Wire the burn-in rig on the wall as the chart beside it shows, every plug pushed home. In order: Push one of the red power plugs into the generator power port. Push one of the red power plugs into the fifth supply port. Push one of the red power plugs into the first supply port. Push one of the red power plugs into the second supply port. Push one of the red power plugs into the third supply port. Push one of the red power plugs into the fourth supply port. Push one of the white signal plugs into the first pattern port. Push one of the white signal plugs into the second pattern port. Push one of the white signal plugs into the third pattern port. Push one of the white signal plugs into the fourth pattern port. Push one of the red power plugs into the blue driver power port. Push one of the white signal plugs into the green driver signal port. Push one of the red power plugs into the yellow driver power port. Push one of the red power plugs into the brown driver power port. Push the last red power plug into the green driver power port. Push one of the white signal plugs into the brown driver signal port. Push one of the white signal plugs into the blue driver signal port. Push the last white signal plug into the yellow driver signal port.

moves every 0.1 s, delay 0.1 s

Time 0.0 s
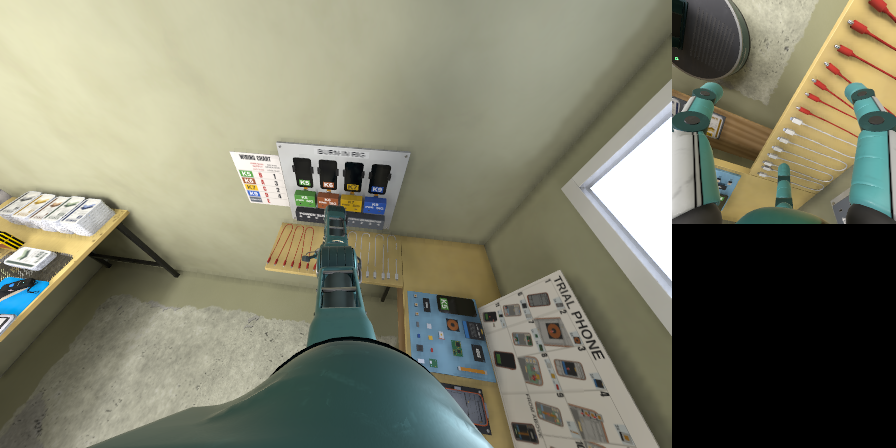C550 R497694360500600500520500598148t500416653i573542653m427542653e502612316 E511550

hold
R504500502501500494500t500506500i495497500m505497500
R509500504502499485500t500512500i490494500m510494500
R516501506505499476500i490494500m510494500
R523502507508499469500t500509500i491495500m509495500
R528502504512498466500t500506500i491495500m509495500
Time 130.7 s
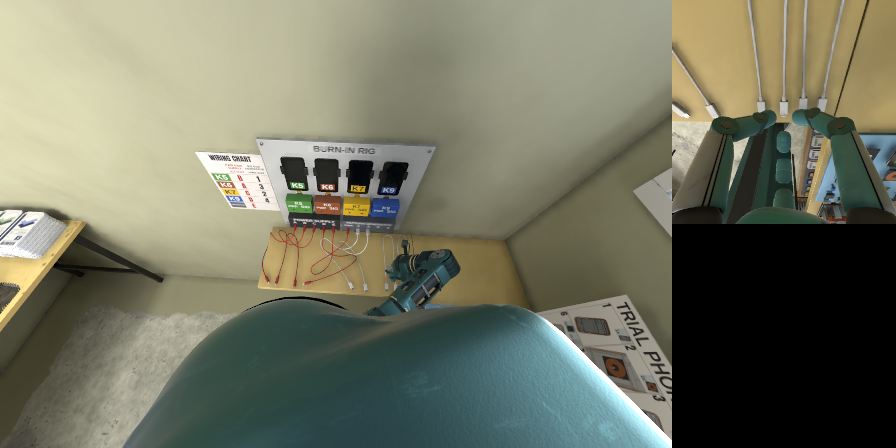C557 R558700318499600495583498444023t500481653i517510653m483510652e522639269 E470557

R501521501
R500515500
R500509500
R500505500
R500504499
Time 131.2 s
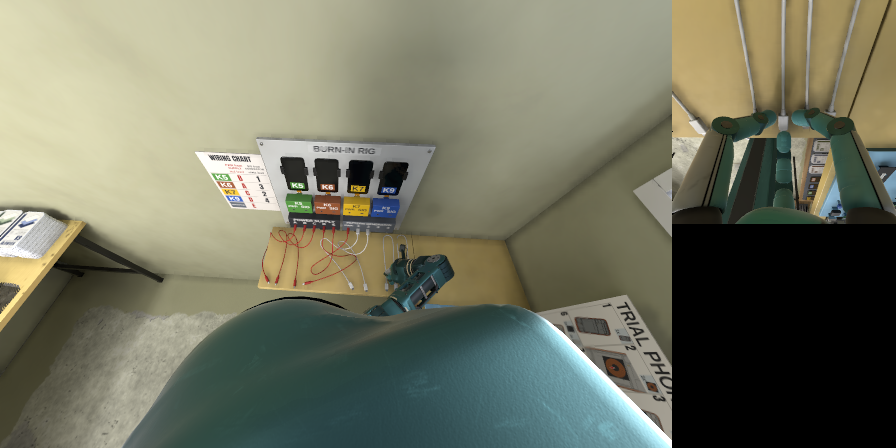C557 R559708318499600495582498443022t500481653i517510652m483510652e523639270 E470557

R499504498
R499504498
hold
hold
Rm498501502
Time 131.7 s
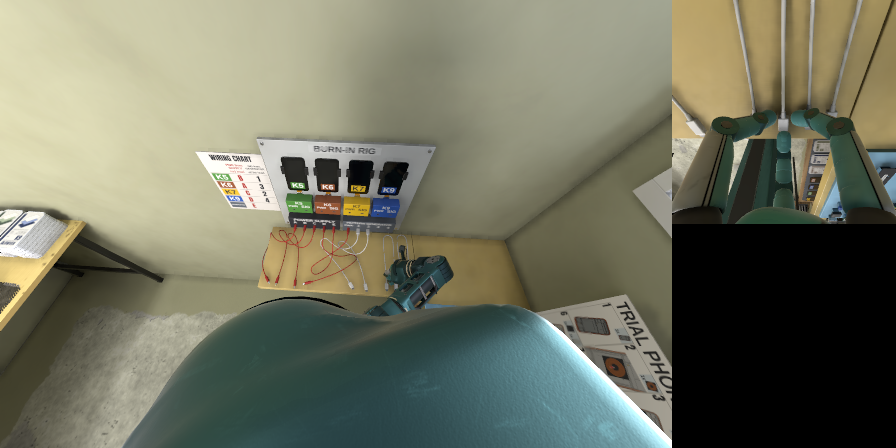C557 R559709318499600495582497443021t500481653i516509652m484509651e523639270 E470557

R500502500
R500498500
R500492500
R500481500
R500469501
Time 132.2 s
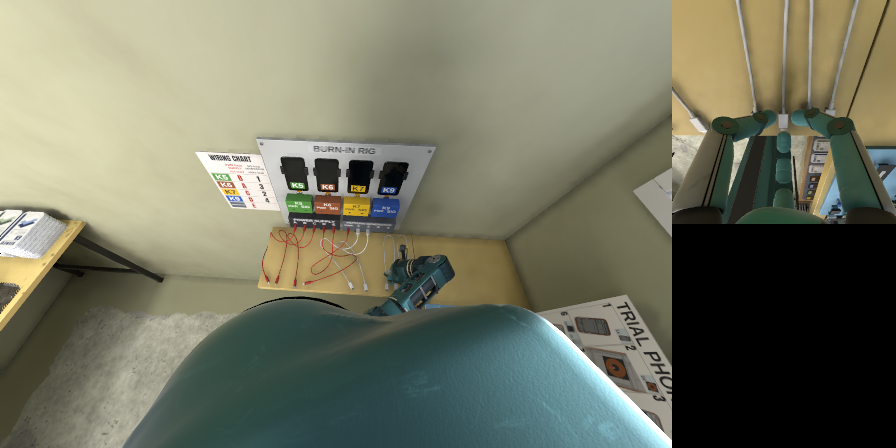C557 R559706318499600494582498443023t500481653i517510653m482510653e523639270 E470557

R499475500m501500499
R499492500
hold
hold
hold
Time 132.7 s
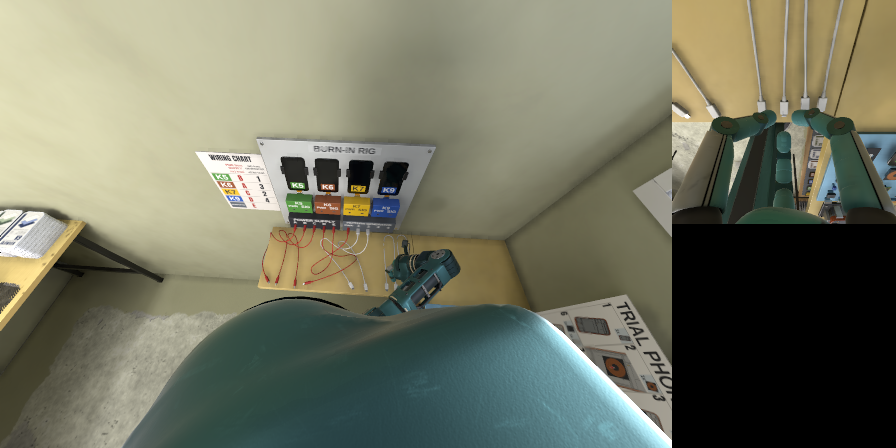C557 R559699318499600495582498443022t500481653i517510653m483510652e522639269 E470557

hold
R500512500
R500522500500501500500
R500521500
R500515500
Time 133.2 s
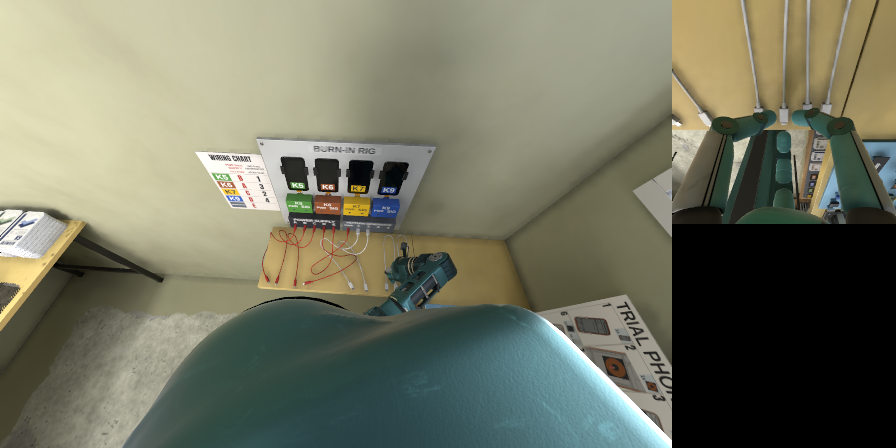C557 R559705318499600494582498443022t500481653i517510653m483510652e523639270 E470557

R500509500
R500505499
R500504498
R499504498
R499503499
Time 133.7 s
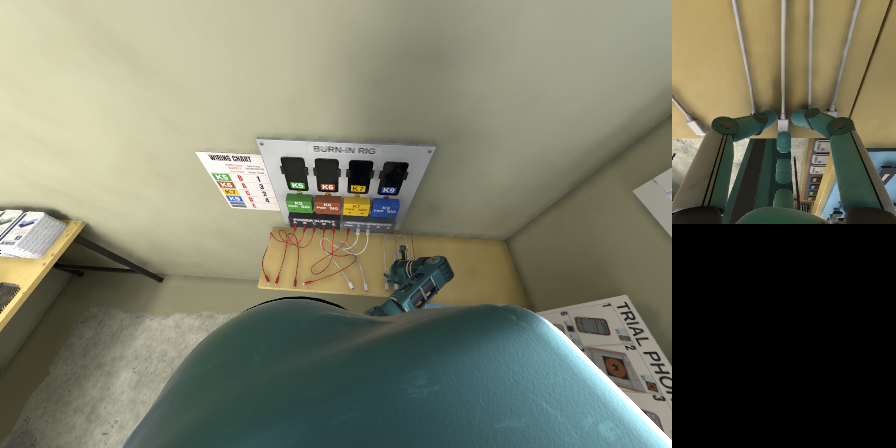C557 R559709318499600494582498443022t500481653i517510653m483510652e523639270 E470557

hold
R500502500
hold
hold
R500501499504500499500t500502500i499499500m499500501
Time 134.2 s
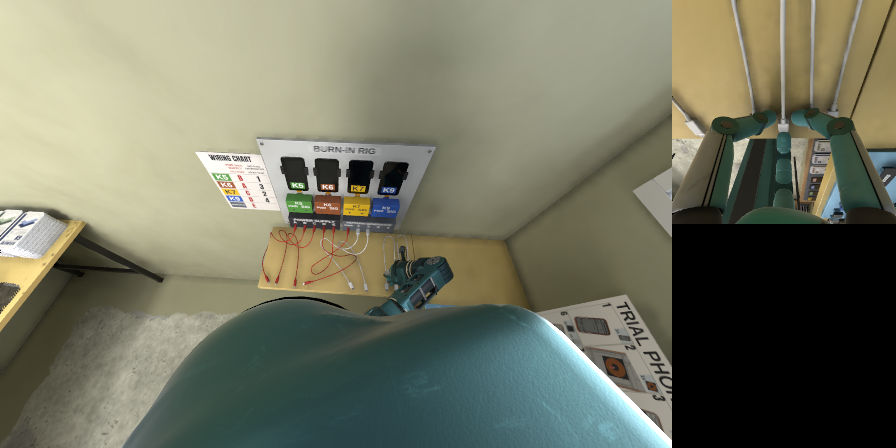C557 R559709317499600494582498443022t500481653i517510652m483510652e523639270 E470557

R500500499507500499500t500505500i496498500
Rt500505500
R499500500502500500500t500506500i495497500
Rt500501500i498499500
Rt500503498i495497497m506497497
